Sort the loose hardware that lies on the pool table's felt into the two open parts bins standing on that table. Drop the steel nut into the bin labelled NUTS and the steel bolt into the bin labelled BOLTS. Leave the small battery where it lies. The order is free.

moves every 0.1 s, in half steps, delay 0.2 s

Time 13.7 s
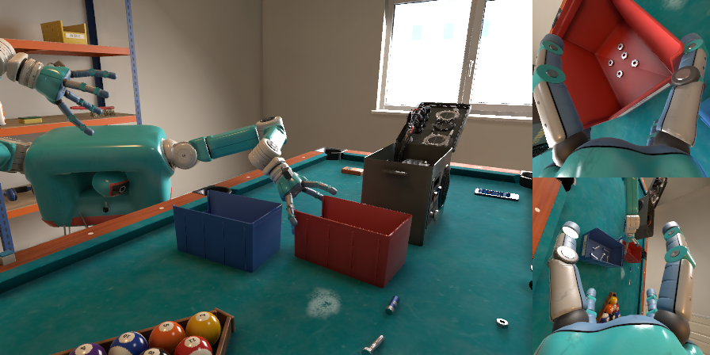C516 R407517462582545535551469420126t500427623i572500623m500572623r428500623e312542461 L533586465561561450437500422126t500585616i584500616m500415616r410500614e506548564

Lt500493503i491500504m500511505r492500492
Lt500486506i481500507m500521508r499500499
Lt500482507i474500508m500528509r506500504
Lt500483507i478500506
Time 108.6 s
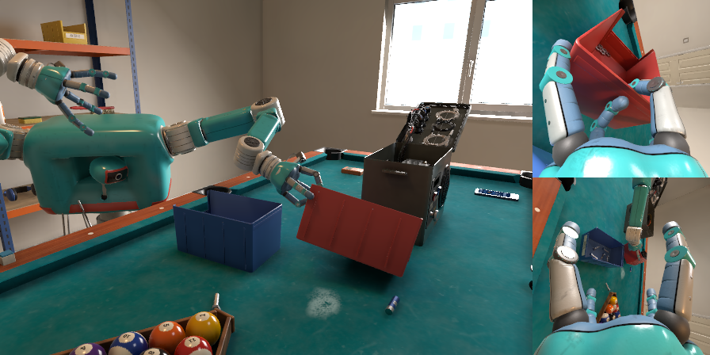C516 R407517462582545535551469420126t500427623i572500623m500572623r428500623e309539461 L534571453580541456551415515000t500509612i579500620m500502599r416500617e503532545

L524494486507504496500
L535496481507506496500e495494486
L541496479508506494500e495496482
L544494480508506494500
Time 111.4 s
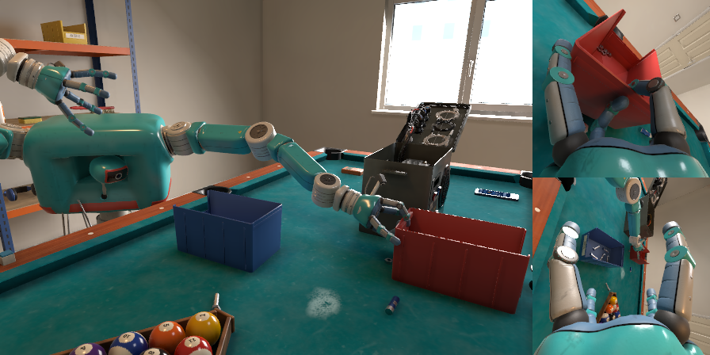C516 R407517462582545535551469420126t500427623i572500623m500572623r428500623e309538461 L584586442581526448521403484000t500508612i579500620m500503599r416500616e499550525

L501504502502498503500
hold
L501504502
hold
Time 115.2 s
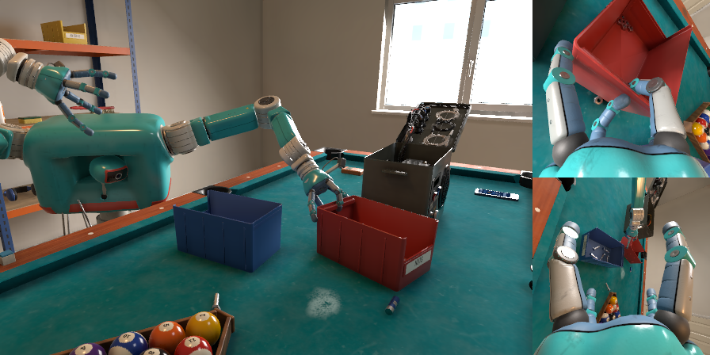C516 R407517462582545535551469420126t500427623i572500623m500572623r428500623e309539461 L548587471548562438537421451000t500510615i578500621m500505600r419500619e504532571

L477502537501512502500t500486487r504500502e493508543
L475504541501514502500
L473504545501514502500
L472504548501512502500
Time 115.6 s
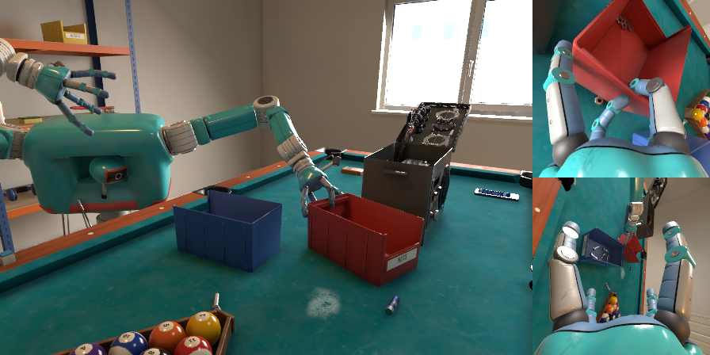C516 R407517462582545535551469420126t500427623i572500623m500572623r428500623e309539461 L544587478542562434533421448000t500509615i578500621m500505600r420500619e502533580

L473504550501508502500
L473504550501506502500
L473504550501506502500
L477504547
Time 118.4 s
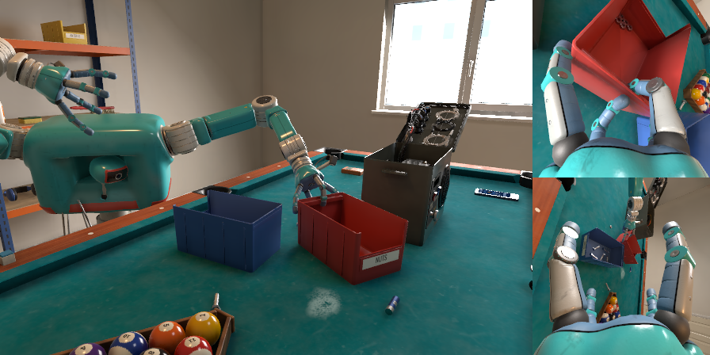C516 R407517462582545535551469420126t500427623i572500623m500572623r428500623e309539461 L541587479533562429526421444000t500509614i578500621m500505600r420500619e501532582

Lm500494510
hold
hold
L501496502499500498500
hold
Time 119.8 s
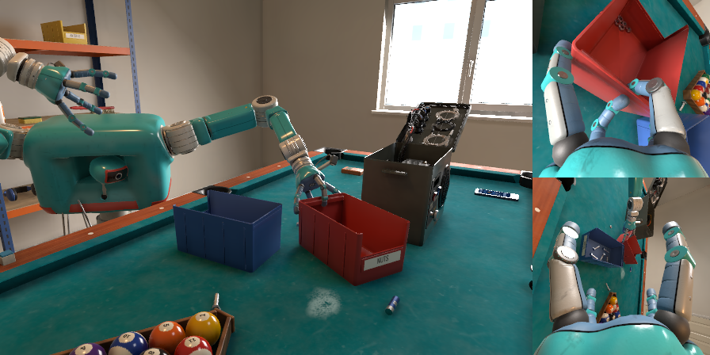C516 R407517462582545535551469420126t500427623i572500623m500572623r428500623e309539461 L541587479534560428525420445000t500509614i578500621m500504600r420500619e501532583

Lt500502500i499500500m500499500r501500500
Lt500503500i500500499m500497501r501500500
Lt500503499i501500499m500495501r501500500
Lt500507498i504500498m500489504r496500498
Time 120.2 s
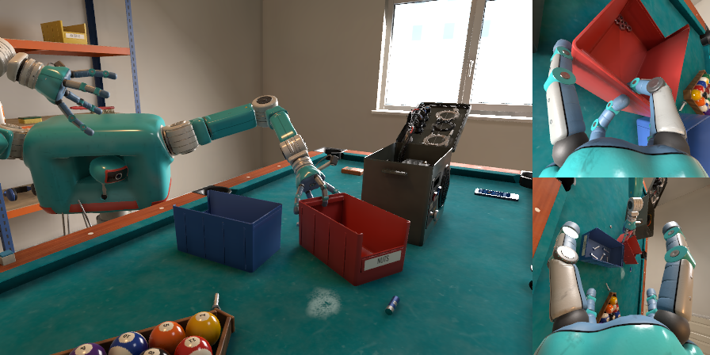C516 R407517462582545535551469420126t500427623i572500623m500572623r428500623e309539461 L541587479534561428525421445000t500511615i578500620m500503600r419500619e501532582

Lt500511497i509500495m500482507r493500496
Lt500508497i510500494m500482508r488500492
Lt500504498i510500493m500486507r489500492
Li508500494m500491505
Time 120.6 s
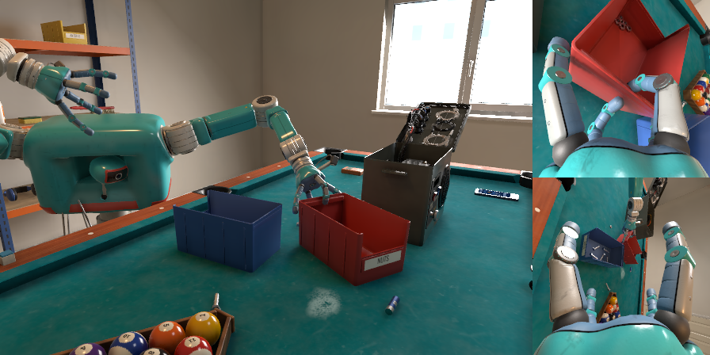C516 R407517462582545535551469420126t500427623i572500623m500572623r428500623e309539461 L541587479534561428525421444021t500521612i587500615m500486607r411500614e501532582

Li507500495r495500496
Li506500496
L500496500504500502500
L501496497512498507500r499500499
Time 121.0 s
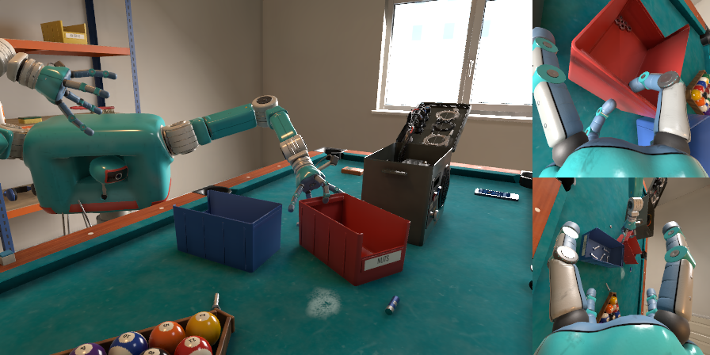C516 R407517462582545535551469420126t500427623i572500623m500572623r428500623e309539461 L541587479534561429525421444028t500521611i596500609m500480611r405500609e501532582

L498490494517498510500m500499500
L497478492520500511500
L498462497514500507500
L497442502507500503500
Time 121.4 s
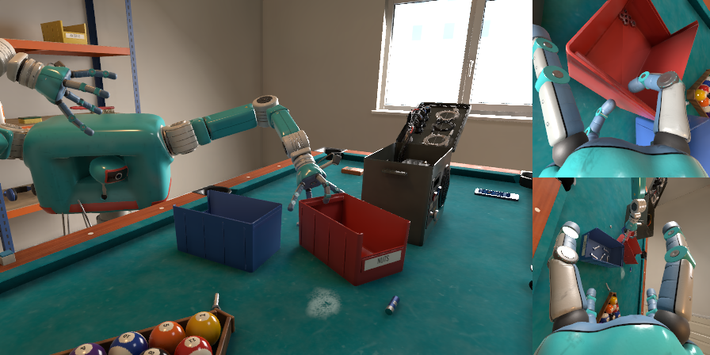C516 R407517462582545535551469420126t500427623i572500623m500572623r428500623e309539461 L541585477530571436531429436028t500521611i595500609m500480611r404500609e502532578

L495440513507500503500
L490456524514500507500
L489476529522498511500
L488486532528498513500
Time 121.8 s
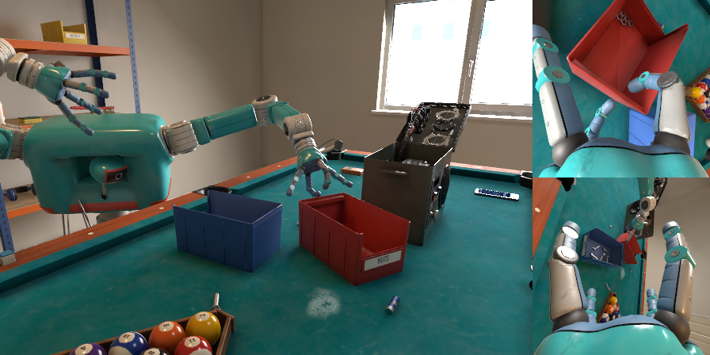C516 R407517462582545535551469420126t500427623i572500623m500572623r428500623e309539461 L539575480527577442533436431029t500521611i595500609m500479611r404500608e502531579

L485494532528500513500
L485496532528500513500
L486498533529498514500
L486498533529498514500
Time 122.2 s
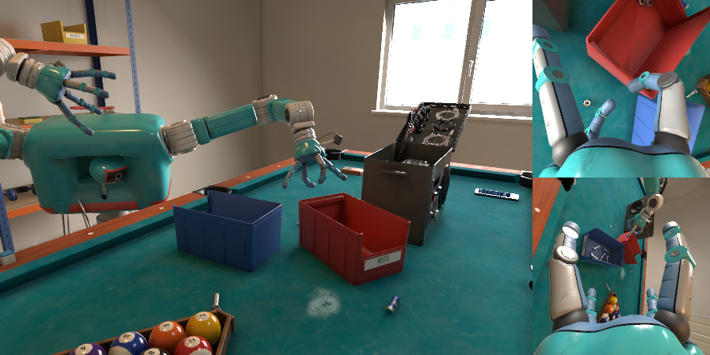C516 R407517462582545535551469420126t500427623i572500623m500572623r428500623e309539461 L536574487520589459539455420029t500521611i595500609m500479611r404500608e502530577

L486510533529500514500
L485528535528498513500
L485544535526498514500
L485556532526498514500
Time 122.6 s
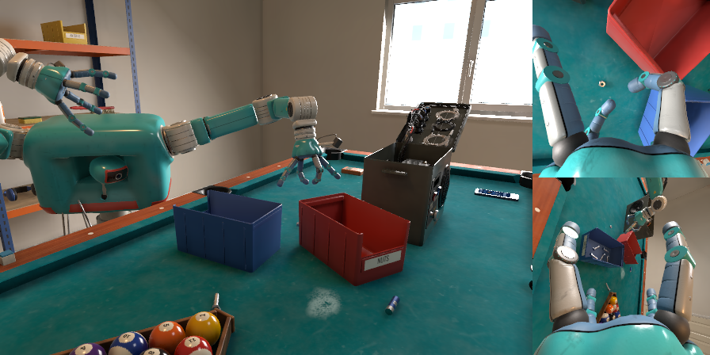C516 R407517462582545535551469420126t500427623i572500623m500572623r428500623e309539461 L532578495509598482545480413029t500521611i595500609m500479611r404500608e503530573

L487562528525498512500
L490564524522498511500
L494562519516498509500
L497558509508500504500
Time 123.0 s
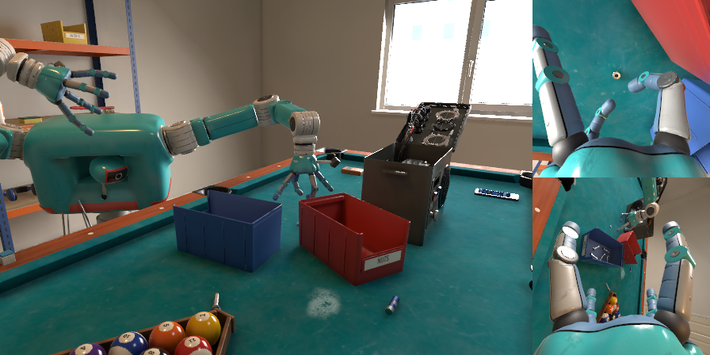C516 R407517462582545535551469420126t500427623i572500623m500572623r428500623e309539461 L530591501501600498547498412029t500521611i595500609m500479611r404500608e504531569

L498548504
L498536501
L498524501
hold
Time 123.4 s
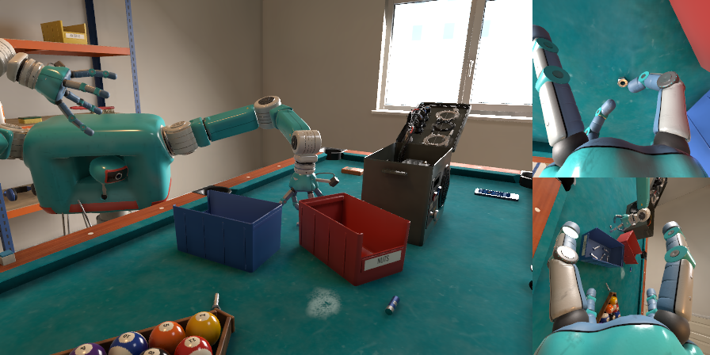C516 R407517462582545535551469420126t500427623i572500623m500572623r428500623e309539461 L529602502499600501547502412029t500521611i595500609m500479611r404500608e504532567

hold
hold
L498498501499502498500
L497502502498504497500
L492506503498504497500
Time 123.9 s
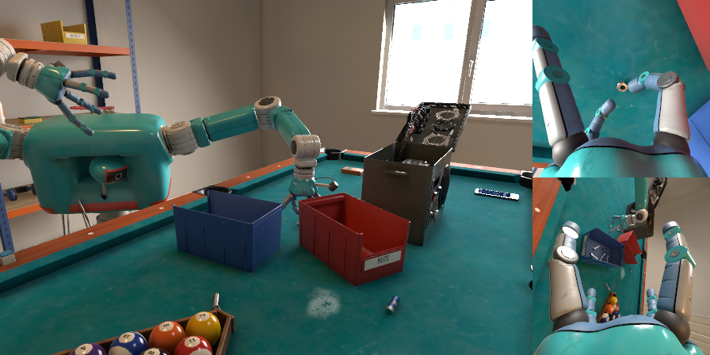C516 R407517462582545535551469420126t500427623i572500623m500572623r428500623e309539461 L529603502499600501546502411029t500521611i595500609m500479611r404500608e504532567

L492508503497504499500
L492506503
L494506502500500500500
L498508501
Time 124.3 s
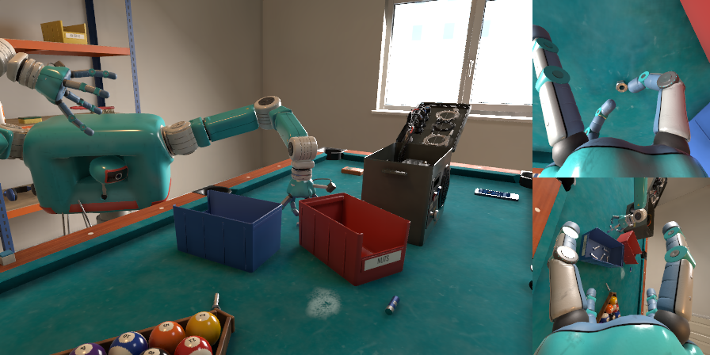C516 R407517462582545535551469420126t500427623i572500623m500572623r428500623e309539461 L528605502500600499544499410029t500521611i595500609m500479611r404500608e504532568

L500510500
L498508501
L498508501
L501508502
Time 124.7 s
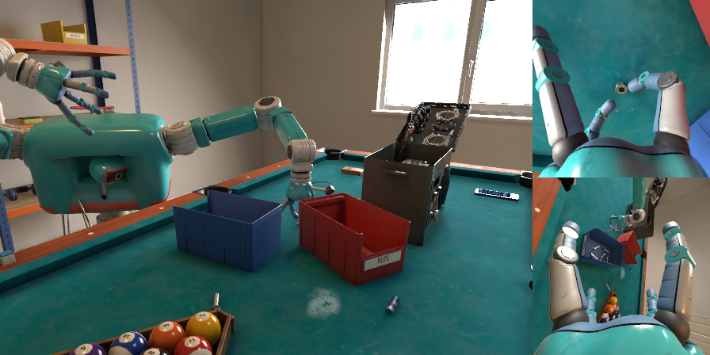C516 R407517462582545535551469420126t500427623i572500623m500572623r428500623e309539461 L527608502500600500544500410029t500521611i595500609m500479611r404500608e504533567

L501510502
L499510503
L498508501
L498508501
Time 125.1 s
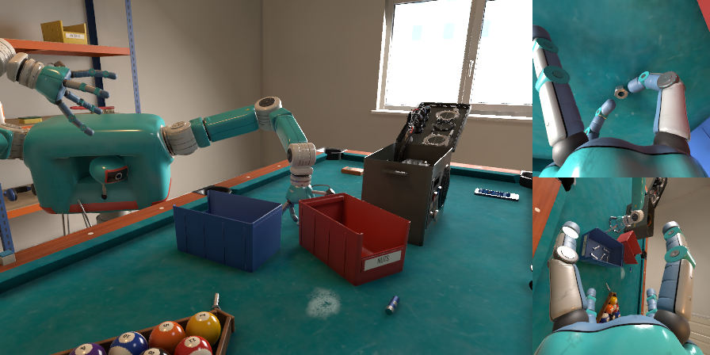C516 R407517462582545535551469420126t500427623i572500623m500572623r428500623e309539461 L527610502500600500544500410029t500521611i595500609m500479611r404500608e504533567

L499506503
L499496503t500500501m500500501
hold
hold
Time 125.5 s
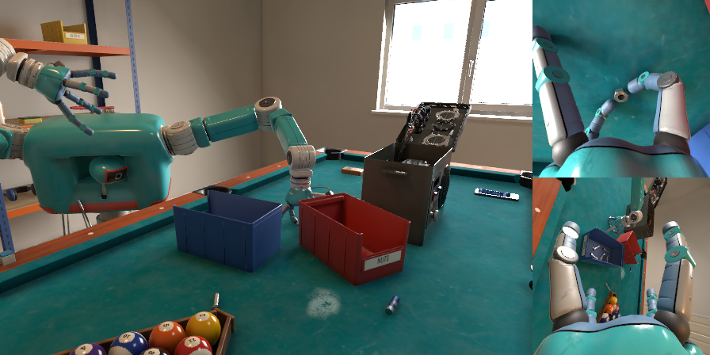C516 R407517462582545535551469420126t500427623i572500623m500572623r428500623e309539461 L527611502500600500544499410028t500521611i595500609m500480610r404500608e504533566

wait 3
Lt500495500m500505500
hold
L500500500m500505500
Lt500496500m500505500
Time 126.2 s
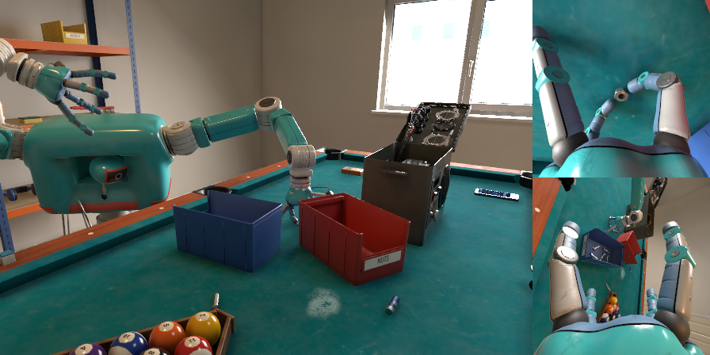C516 R407517462582545535551469420126t500427623i572500623m500572623r428500623e309539461 L527611502500600500544500410024t500519611i595500609m500481611r404500608e504533567

Lt500496500m500505500
Lm500505500
Lm500503500
Lt500499499m500503498r501500501
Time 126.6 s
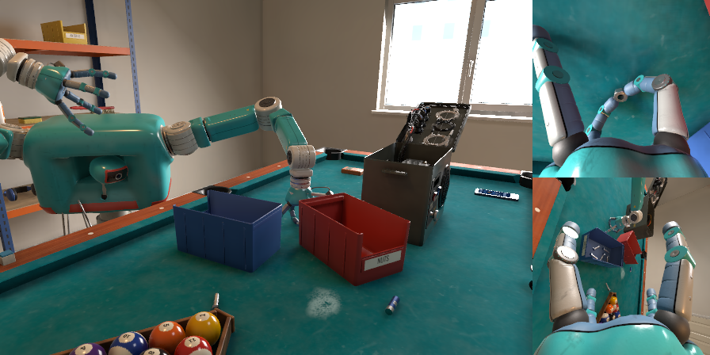C516 R407517462582545535551469420126t500427623i572500623m500572623r428500623e309539461 L527611502500600500544500410014t500514611i595500609m500486611r404500608e505533566

Lt500498497i497500502m500505496r503500503
Li495500504r505500504
Lt500496498i494500505m500506497r505500504
Li495500504m500505498r505500504
Lr505500504
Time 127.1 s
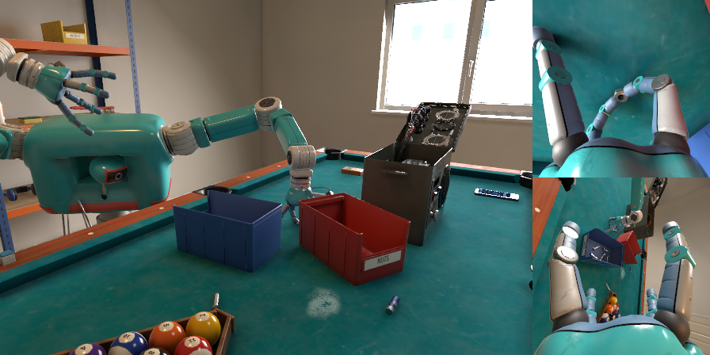C516 R407517462582545535551469420126t500427623i572500623m500572623r428500623e309539461 L527611502501600500544500410012t500514610i592500612m500488610r407500611e505533566

hold
hold
L499492503t500497498i495500504r505500504
L499484503
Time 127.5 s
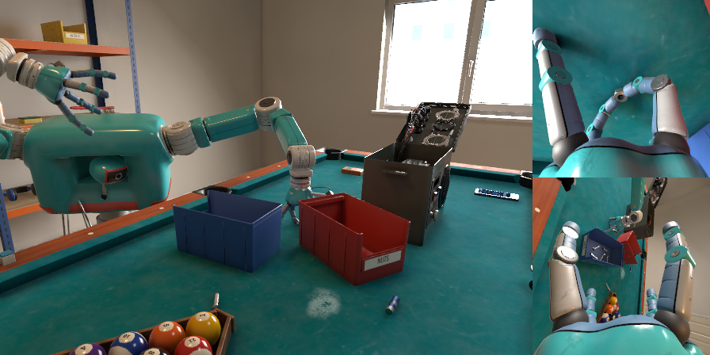C516 R407517462582545535551469420126t500427623i572500623m500572623r428500623e309539461 L527611502501600500544500410012t500513611i592500612m500487611r408500612e504533566

L500480500r506500504
L500478500
L500476500
L498474501r504500502
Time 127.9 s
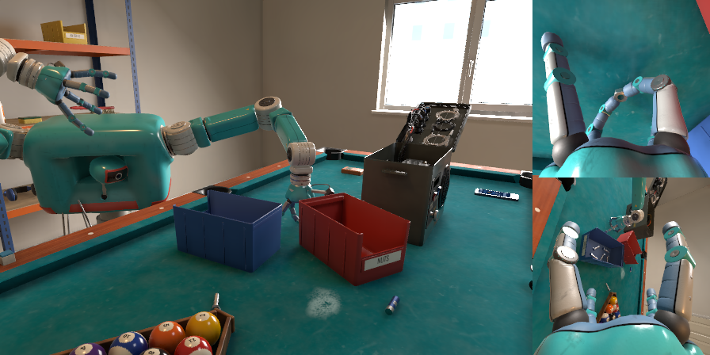C516 R407517462582545535551469420126t500427623i572500623m500572623r428500623e309539461 L527607502500600500544500410012t500513611i587500616m500487611r415500617e504533567

L499470503r504500502
L501468502r504500502
L501478502r504500502
hold
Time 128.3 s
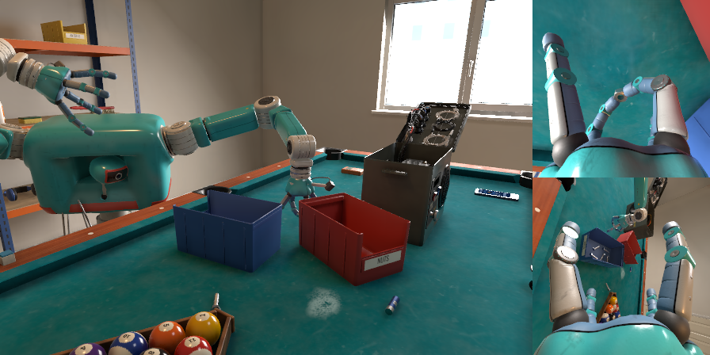C516 R407517462582545535551469420126t500427623i572500623m500572623r428500623e309539461 L527601502500600500544499410012t500513611i587500616m500487611r419500619e504532569

hold
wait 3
L500500500
hold
hold
